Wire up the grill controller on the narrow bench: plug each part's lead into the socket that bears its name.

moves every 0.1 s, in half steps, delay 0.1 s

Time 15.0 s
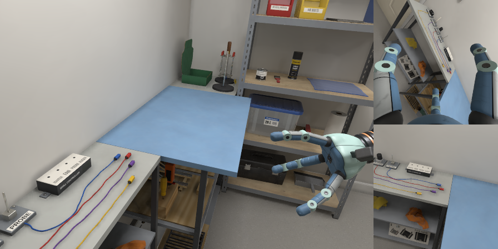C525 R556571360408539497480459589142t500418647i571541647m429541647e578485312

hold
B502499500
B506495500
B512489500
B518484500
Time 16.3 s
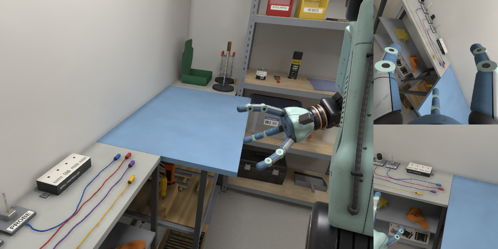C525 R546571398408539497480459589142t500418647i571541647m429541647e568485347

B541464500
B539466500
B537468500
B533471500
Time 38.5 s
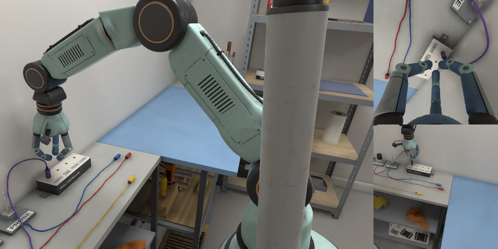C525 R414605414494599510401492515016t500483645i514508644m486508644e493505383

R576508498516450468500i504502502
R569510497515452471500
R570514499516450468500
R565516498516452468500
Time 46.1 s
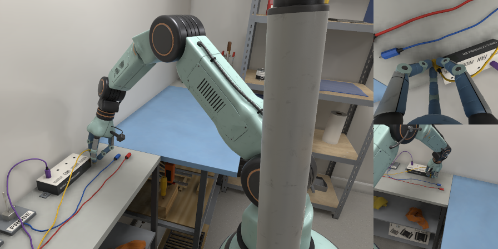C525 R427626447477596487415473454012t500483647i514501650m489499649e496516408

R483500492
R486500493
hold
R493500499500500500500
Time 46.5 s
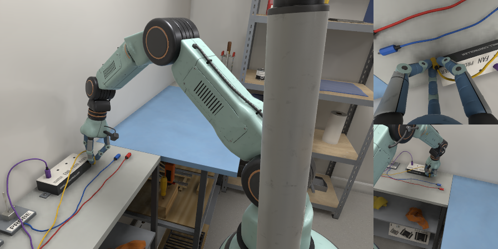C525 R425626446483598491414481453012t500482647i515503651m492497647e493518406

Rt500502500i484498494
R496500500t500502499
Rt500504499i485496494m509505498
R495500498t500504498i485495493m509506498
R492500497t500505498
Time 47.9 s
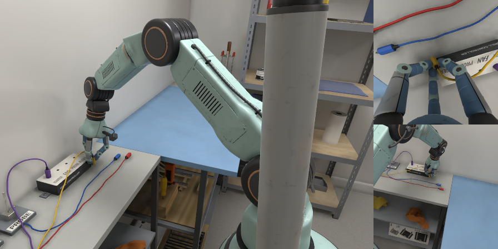C525 R425626446484598491414481453009t500484646i513504651m495495646e493518406

R508480507500504500500t500519490i464480472
R510464508500512500500
R508448503501528502500
R498442492500542500500t500513493i475483481m521495486
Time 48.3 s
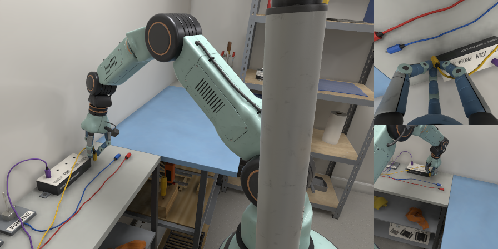C525 R427619447482598493409481462000t500486645i501504646m497495645e496513404

R480452476500550500500t500510495i485488488m517497489
R464470460500556500500t500501501i499495500m503505501
R454488448500558500500
R450498444500556500500t500503501m504504501
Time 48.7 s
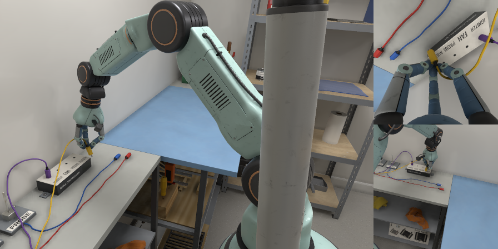C525 R421612441481598499402481496002t500485646i502506648m496496646e497509399

R450500444500552500500t500505500i497494498
R452502449500546500500t500506499
R459504459498532501500t500508499
R470506474499518503500t500508499
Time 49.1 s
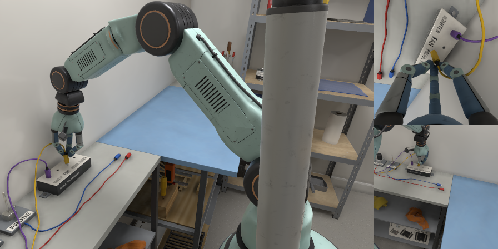C525 R410612429483598506407481532001t500488648i505506650m495499648e491511392

R485506487t500508498
R494502496500502500500t500509498
Rt500510498
hold
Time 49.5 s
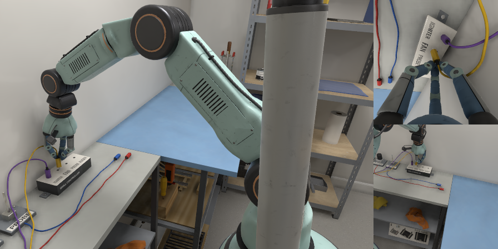C525 R408613427482598507409481536000t500492649i506505650m494502649e489512391

Rt500513493i484489490m516492490
Rt500519488i476485482m524487483
Rt500514491i481488487m519489487
R501500502t500514492
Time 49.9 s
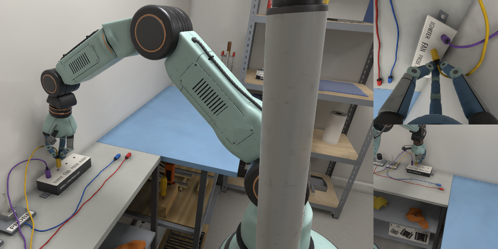C525 R408613428482598507409481536000t500494648i505504649m494503649e489512391

Rm519490488
hold
hold
R511490504499490498500
R522482510498482496500
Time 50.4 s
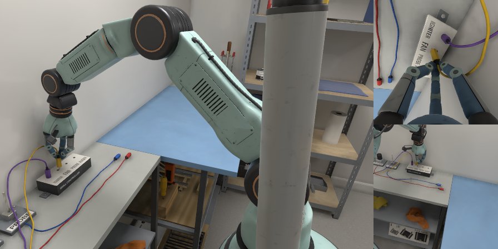C525 R408613428482598507409481536000t500493648i505504649m494503649e490512391

R529480511499476494500
R533486509500472491500
R536492507501468488500
R538496507502464486500
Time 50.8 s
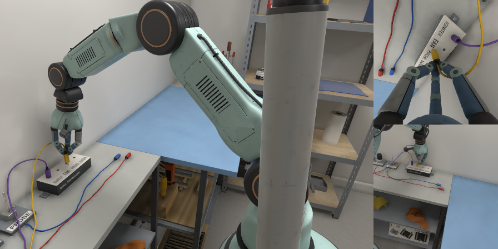C525 R415609430487599504402486517000t500493648i505504649m494503649e493509392

R539500504501460484500t500516491i480487486m521489486
R539502504501460484500t500518490i477486484m523487484
R539502504502462486500t500520488i475484481m526486481
R539502504504462485500t500522487i472483478m528485478
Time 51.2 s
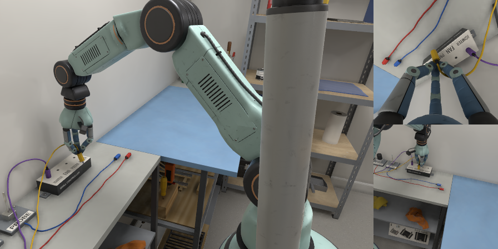C525 R424609431497600502401497487000t500493648i505504649m494502649e495507392

R539502504504462485500t500522486i472483477
R539502504504462485500t500524485i470482475m531483475
R539504504506462484500t500525484i469481473m532482473
R536506501508462483500
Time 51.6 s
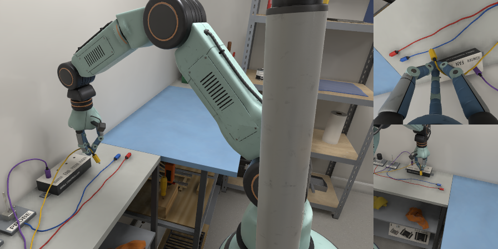C525 R432609432505600505408507463000t500494648i505504649m495502649e496506392

R535510499510462484500
R532514498513464485500
R530516497517466485500
R527518496519466484500
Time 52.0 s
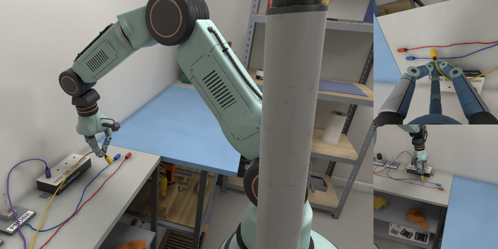C525 R440612432514597517425522437000t500494648i505504649m495502649e497504388

R525520497520466486500
R525520497520466486500
R524518495523468487500
R524520495523468487500
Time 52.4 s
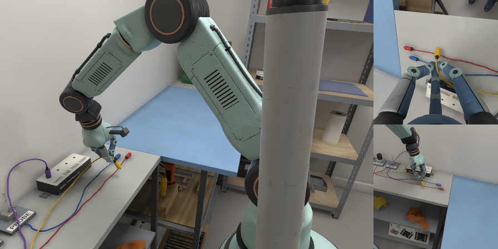C525 R446616432518592534444538426000t500494648i505504649m495502649e497503386

R524520495520468486500
R525522497520468486500
R525522497523466487500
R526522499521468488500
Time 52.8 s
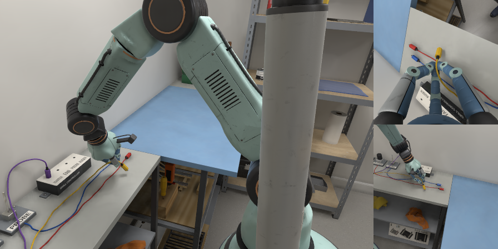C525 R452620432515582554470556423000t500494648i504503649m495502649e496502382

R524528504517474490500
R519532513512480492500
R510530517506488495500
R506526517
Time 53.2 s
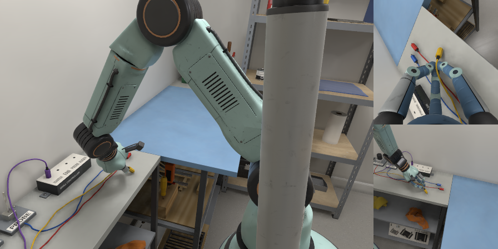C525 R456626434510575566489566426000t500494648i505504649m495502649e493505382

R503522516
R502520514
R502512508
hold
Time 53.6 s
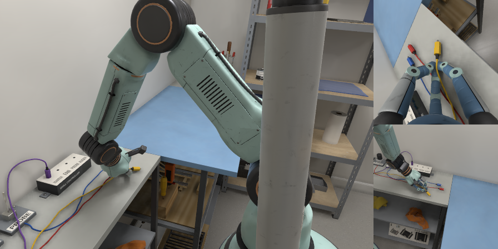C525 R457631437510574566490567426000t500494648i505504649m495502649e491508384

R500500500
hold
hold
hold
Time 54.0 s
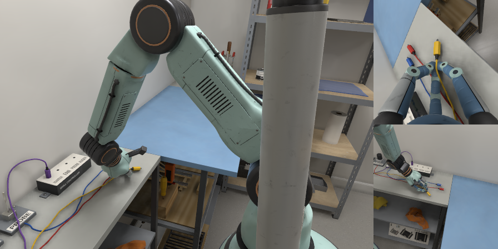C525 R457631437510574566489567426000t500494648i505504649m495502649e490508384

hold
hold
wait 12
R498500501502512499500t500524484
R499498503502526499500t500516489i479487482m522488482
